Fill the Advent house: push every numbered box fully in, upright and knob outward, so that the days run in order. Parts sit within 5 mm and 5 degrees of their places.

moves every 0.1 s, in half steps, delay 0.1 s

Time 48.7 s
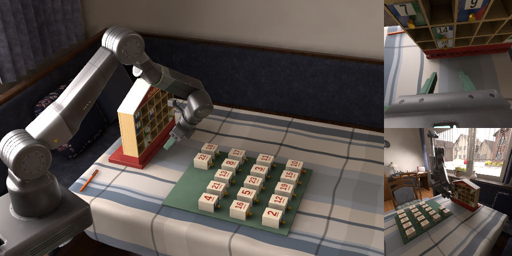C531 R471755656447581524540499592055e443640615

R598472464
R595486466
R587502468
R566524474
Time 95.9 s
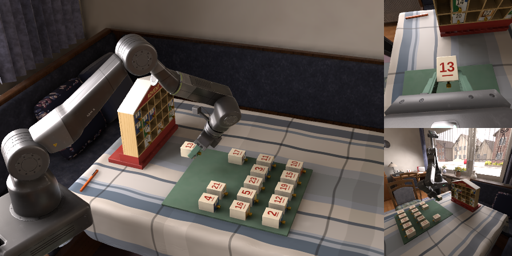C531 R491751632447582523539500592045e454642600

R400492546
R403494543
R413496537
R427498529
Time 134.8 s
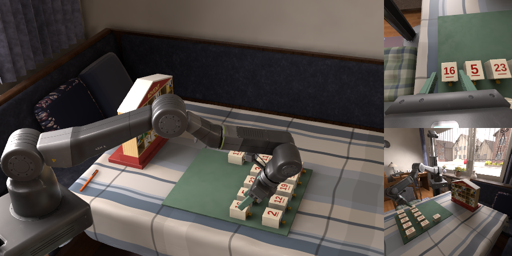C531 R531761574446581522538500593055e477676568

hold
hold
R499516503
R498534505500502500500
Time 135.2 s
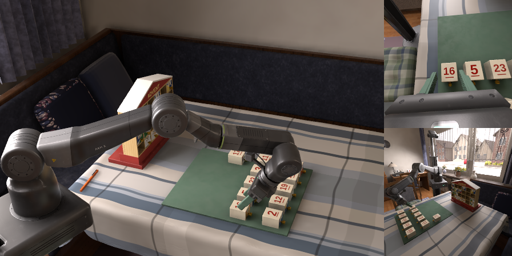C531 R531761574446581522538500593055e477676569

R498546505
R499548503
R498540501
R497528499
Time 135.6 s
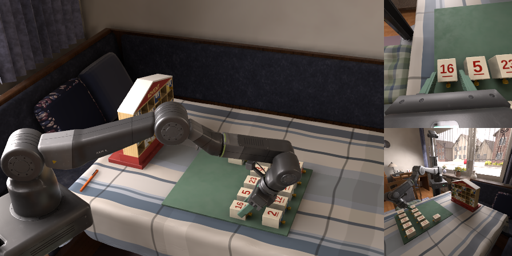C531 R531771575446581522538500592055e478683569

R497514499
hold
hold
R497500499500500500496
hold
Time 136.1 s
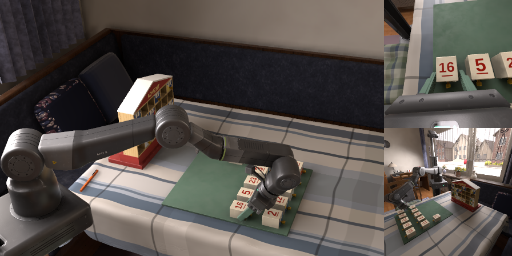C531 R531774575446581522538500592055e478686569

hold
hold
hold
R498500501500500500496
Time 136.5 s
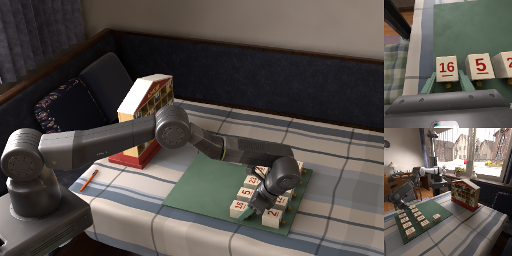C531 R531774575446581522538500592051e478686569

hold
R497500499500500500496
R497500499
hold
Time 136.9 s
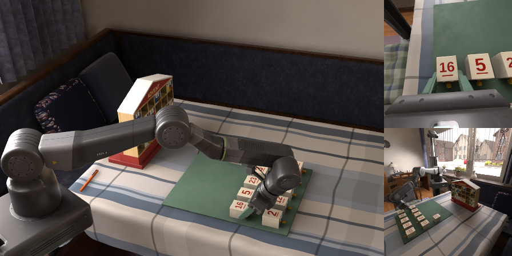C531 R531774575446581522538500592045e478686569

hold
R497500499499500498496
hold
hold
R498500501
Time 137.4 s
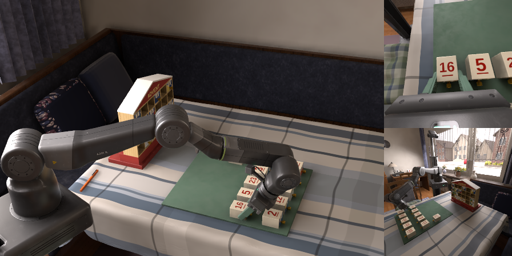C531 R531774575446582522538500592045e478686569

R498488501
R498468501
R496450502
R494442506
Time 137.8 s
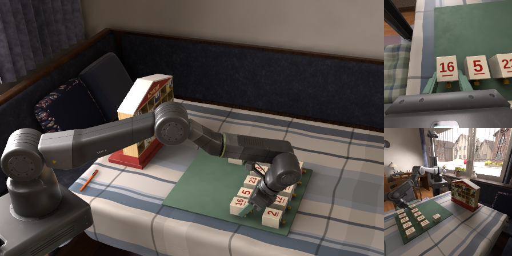C531 R531769575447582522538500592045e478683569

R487442523
R477446546501500502500
R467454570
R459464585
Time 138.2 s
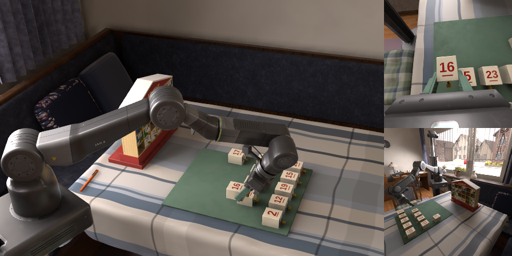C531 R528757582446581522538500592045e475671572

R455474594
R454480597
R454484597
R454488597500502500500
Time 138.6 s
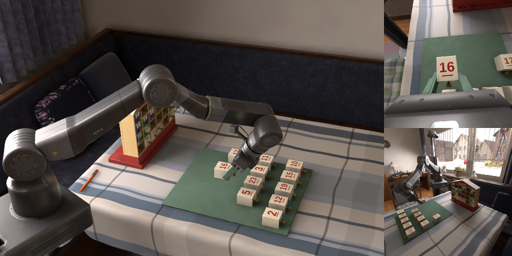C531 R520752600446581522538500592045e470660582

R454492597
R454494597
R452496598
R452498598
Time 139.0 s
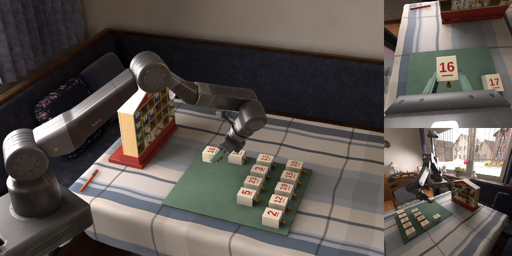C531 R509750624446581522539501592045e463654594

R452498598
R452500598
R451500596
R452500598
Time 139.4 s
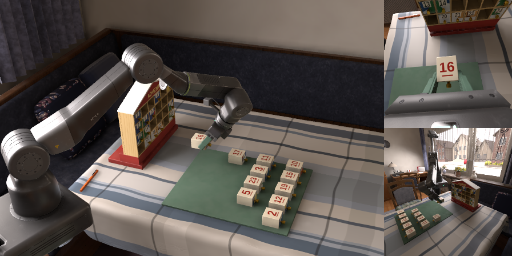C531 R499749646446581522539501592045e457652605

R451498596
R449500595502502499500
R447500592
R443498585
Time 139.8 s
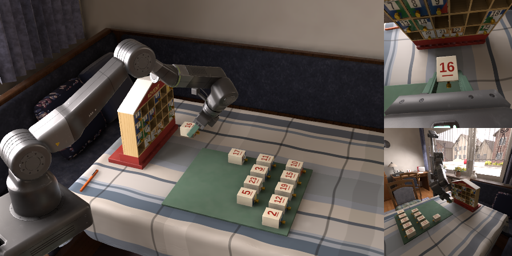C531 R488749667447581523540500592045e450652616

R442498574
R444498557
R453500539
R462500522
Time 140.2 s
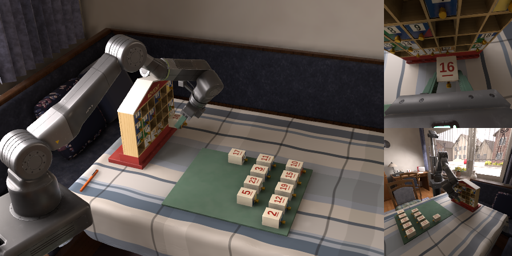C531 R476749682447581523540500592045e443651624

R473500512
R481500508
R490500503
hold
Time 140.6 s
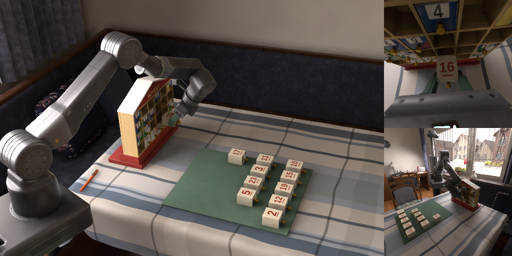C531 R471749685447581523540500592045e439649626

hold
R499502498
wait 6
R501500497
hold
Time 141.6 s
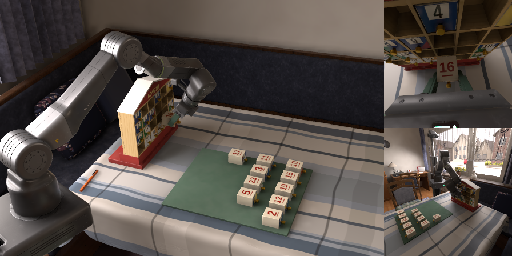C531 R471749685447581523540500592045e439649626

hold
R497502499
R495502498
R485502501
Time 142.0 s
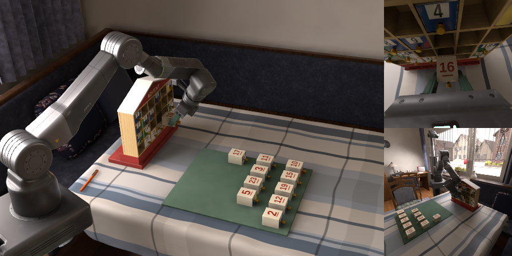C531 R471749685447581523540500592045e439649626

R474500507500498500500
R471500509
R477500508
R486500503
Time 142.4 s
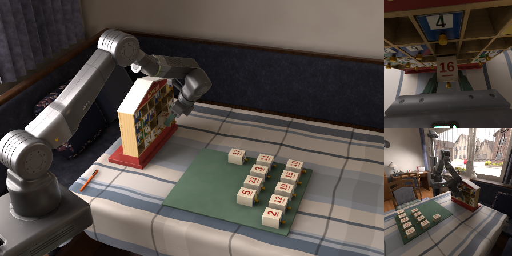C531 R466749686446581523539500592045e437647627

hold
hold
hold
R487500505
R475500509
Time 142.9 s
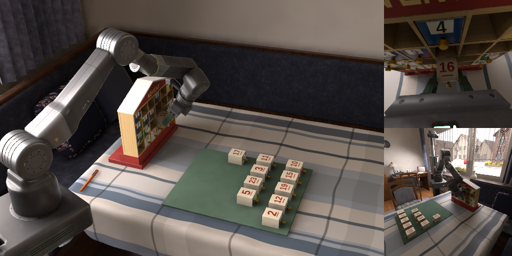C531 R465749687446581523539500592045e436646628

R473500510
R477500508500500500510
R484502504500500500508
hold
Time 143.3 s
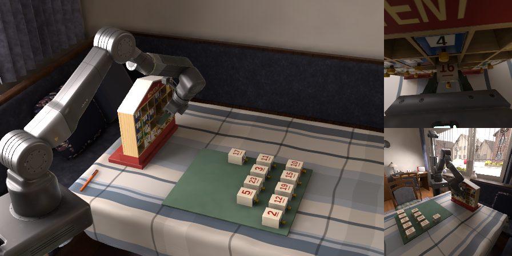C531 R461749688447582523539500592045e433645629

hold
R502500499
R514500493
R529500487
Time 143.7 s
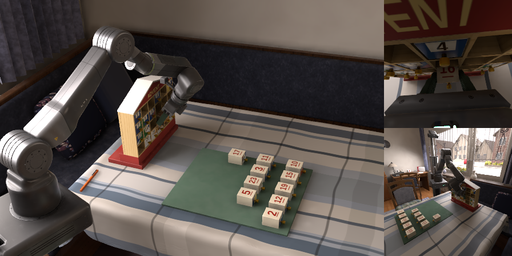C531 R460749689447582523539500592053e433645629

R532502483
R525502487
R512502493500502500500
R503500496
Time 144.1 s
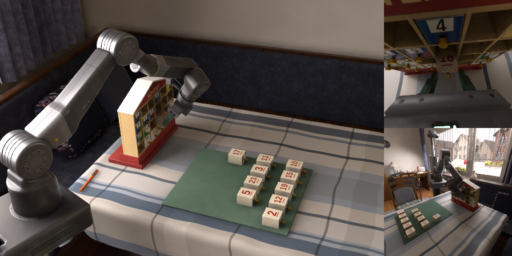C531 R465749686447581523539500592053e436647627

hold
R499500498500500500496
hold
hold
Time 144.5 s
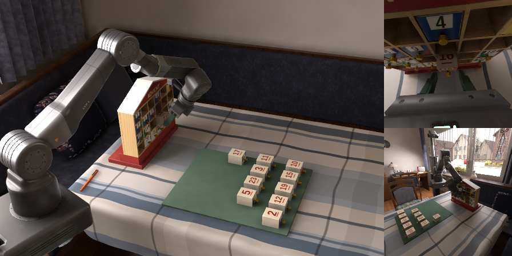C531 R467749686447581523540500592053e437647627

R497500499500500500496
hold
R497500499500500500496
hold
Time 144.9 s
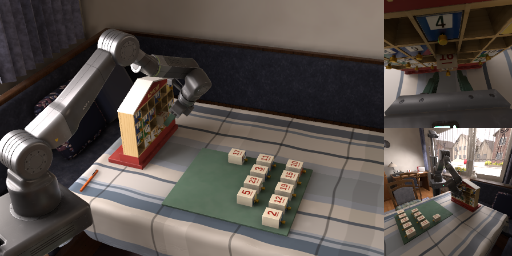C531 R467749686447581523540500592045e437647627

R499502498502500499496
hold
R499500498500500500496
hold
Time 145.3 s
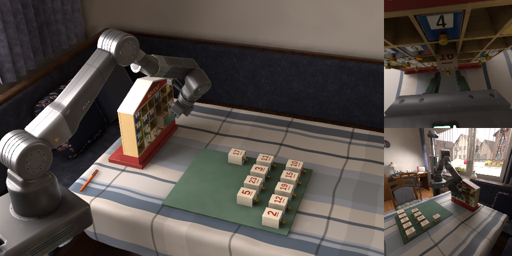C531 R467749686447581524540500592037e437647627

R500502500500500500496
hold
R499500498500500500496
hold
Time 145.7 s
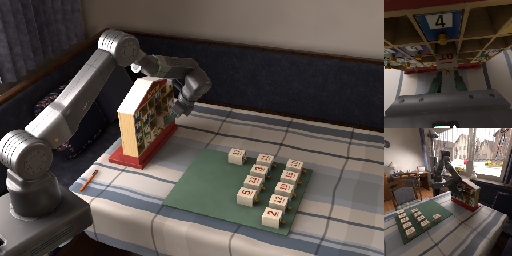C531 R467749686447581523540500592029e437647627

R497500499500500500496
hold
hold
R497500499
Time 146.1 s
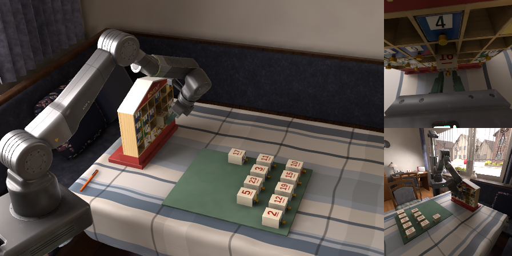C531 R467749686447581523540500592021e437647627

R487500505
R475502509
R468502512
R468500512
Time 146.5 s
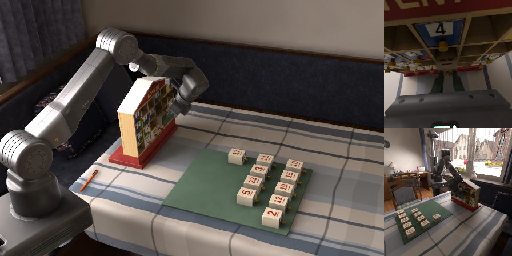C531 R464749687447581523540500592021e436646628

R472500511
R479502507
R488502502
hold
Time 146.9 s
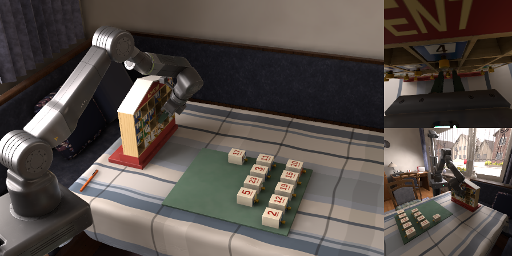C531 R459749689447581523540500592021e433645629

hold
R516500492500500500532
R539500479
R562502458499500498500
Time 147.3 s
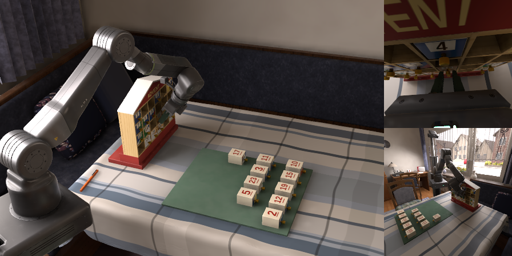C531 R461749688447581523540500592021e433645629

R573504441498500496500
R575502428499500494500
R571502420499500494500
R568500414497500495500
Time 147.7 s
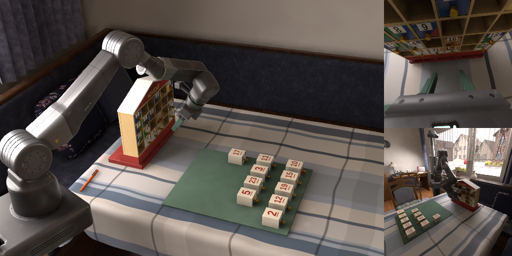C531 R475750677449583522540500592053e441647623

R565500413497500495500
R562500413497500495500
R561498411497500495500
R561496411497498495500
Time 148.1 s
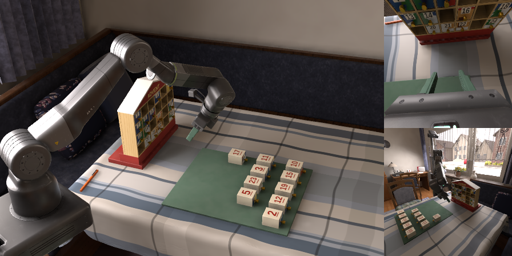C531 R491749656452585521540500592053e448646614

R560494412497498495500
R558494413498500496500
R560494412498500496500
R560496412498500496500
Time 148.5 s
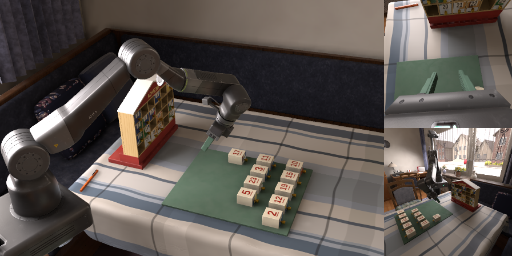C531 R505748637455587520540500592053e455647604

R561496414
R559500414499500498500
R561502414
R562506415499500498500
